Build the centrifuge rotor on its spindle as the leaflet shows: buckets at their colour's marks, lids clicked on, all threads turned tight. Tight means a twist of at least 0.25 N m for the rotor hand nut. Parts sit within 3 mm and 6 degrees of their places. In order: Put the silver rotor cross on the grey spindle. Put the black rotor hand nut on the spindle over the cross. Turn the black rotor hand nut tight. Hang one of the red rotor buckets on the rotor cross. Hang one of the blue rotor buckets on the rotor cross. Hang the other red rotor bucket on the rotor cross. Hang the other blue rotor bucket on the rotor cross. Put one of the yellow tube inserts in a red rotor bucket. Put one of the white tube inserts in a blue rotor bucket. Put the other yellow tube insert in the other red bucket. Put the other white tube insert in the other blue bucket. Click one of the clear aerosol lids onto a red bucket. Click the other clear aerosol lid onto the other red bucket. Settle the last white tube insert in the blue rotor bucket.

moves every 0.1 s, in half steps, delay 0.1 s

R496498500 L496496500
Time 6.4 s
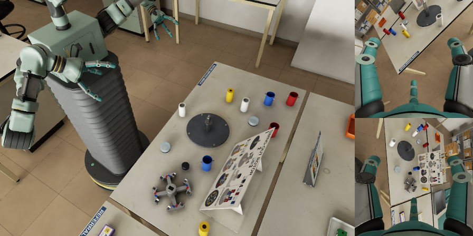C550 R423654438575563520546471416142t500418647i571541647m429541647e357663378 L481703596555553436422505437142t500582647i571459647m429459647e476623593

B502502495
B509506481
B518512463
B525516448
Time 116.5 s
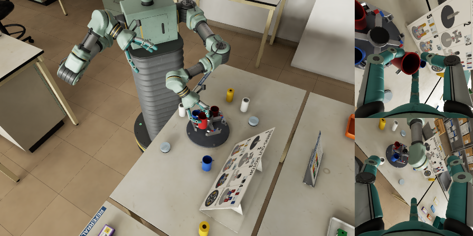C550 R462664485573563474491471405142t500418647i571541647m429541647e374671473 L526734449559573466563432463045t500525643i530487646m470487645e548684511

L500516504
hold
L502500504
L502498504
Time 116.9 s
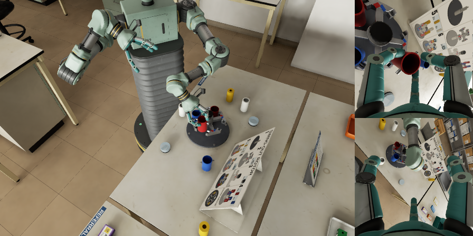C550 R462664485573563474491471405142t500418647i571541647m429541647e374672473 L526738449558574466564433462045t500525643i530487646m470487645e548686511

hold
hold
hold
hold
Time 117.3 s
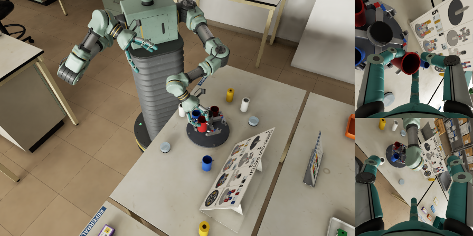C550 R462664485573563474491471405142t500418647i571541647m429541647e374672473 L526738449558574466564433462045t500525643i530487646m470487645e548686511

L504496504
hold
hold
hold
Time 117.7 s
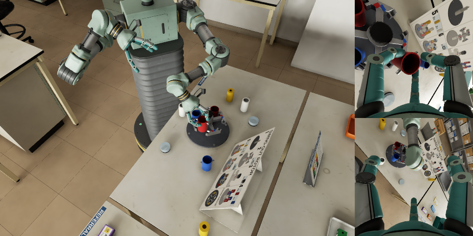C550 R462664485573563474491471405142t500418647i571541647m429541647e374672473 L526738449558574466564433462045t500525643i530487646m470487645e548686511

hold
hold
hold
hold
hold
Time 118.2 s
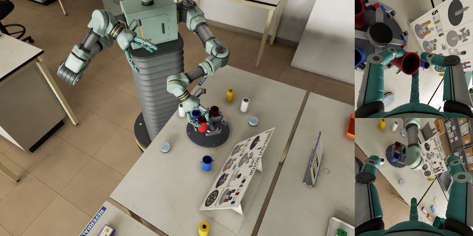C550 R462664485573563474491471405142t500418647i571541647m429541647e374672473 L526738449558574466564433462045t500525643i530487646m470487645e548686511

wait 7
L499500506500498502500
L499506506502496502500
L499512506502496502500
L500514504502496502500
L500516504
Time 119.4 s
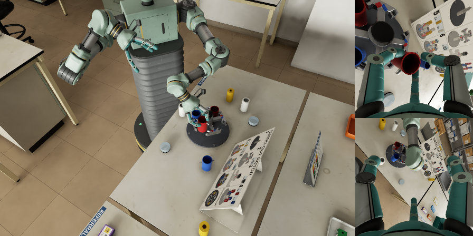C550 R462664485573563474491471405142t500418647i571541647m429541647e374672473 L526740450558575468565434463045t500525643i530487646m470487645e547687511

L502520504
L502526504
L502532504
L502540504
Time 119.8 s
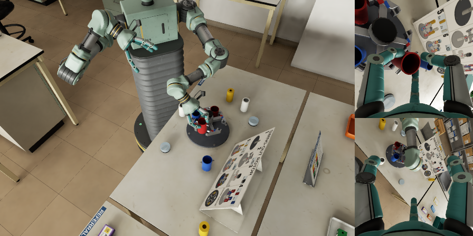C550 R462664485573563474491471405142t500418647i571541647m429541647e374672473 L526743450558575468566434463045t500525643i530487646m470487645e547689511

L502544504
L502548504
L500544502t500501501i488503497m512503497
L500538504t500505501i492501498m508501498
